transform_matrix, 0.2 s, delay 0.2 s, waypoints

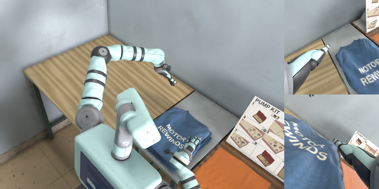R 477 -32 47, 39 21 -90, 92 0 40, 25, tips 46 87 63, 22 121 81, 4 128 85. L 560 242 236, -40 -35 -85, -89 -7 45, 24, tips 46 -87 63, 22 -119 84, 4 -128 86. Base. Camera -264 -387 1174, 52 50 -69, 73 -69 5
right matrix: -0.086 0.917 0.389 0.477 0.977 0.002 0.212 -0.032 0.194 0.399 -0.896 0.047; gripper: 0.025; thumb: 0.046 0.087 0.063; index: 0.022 0.121 0.081; middle: 0.004 0.128 0.085
left matrix: 0.214 -0.890 -0.403 0.560 -0.935 -0.068 -0.348 0.242 0.282 0.452 -0.846 0.236; gripper: 0.024; thumb: 0.046 -0.087 0.063; index: 0.022 -0.119 0.084; middle: 0.004 -0.128 0.086
base: 0.000 0.000 0.000

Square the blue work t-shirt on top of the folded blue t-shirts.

right matrix: -0.087 0.917 0.389 0.478 0.977 0.002 0.213 -0.032 0.194 0.399 -0.896 0.037; gripper: 0.024
left matrix: 0.214 -0.890 -0.403 0.560 -0.935 -0.067 -0.348 0.243 0.283 0.452 -0.846 0.236; index: 0.022 -0.120 0.081
